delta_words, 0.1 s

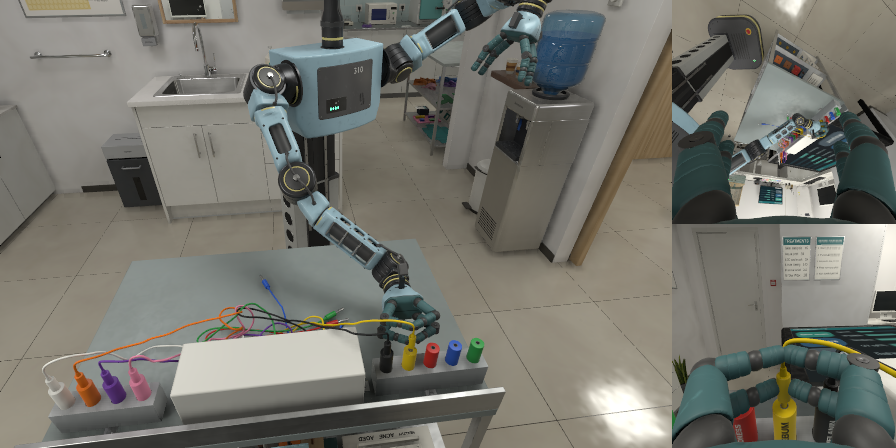R 143 579 450, 8 -9 -99, -100 1 -9, 0, tips 19 -5 107, 19 5 108, -19 10 107, -19 -11 107. L 409 228 978, -33 91 -23, 57 0 -82, 112, tips 19 66 131, 19 -66 131, -19 -66 131, -19 66 131. Base. Camera 734, 0 57 82, 100 1 0

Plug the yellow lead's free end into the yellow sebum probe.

R down 14 tipaway 0t500515485i500479475m500479478r500522477 L right 0 tipaway 0 B500500500
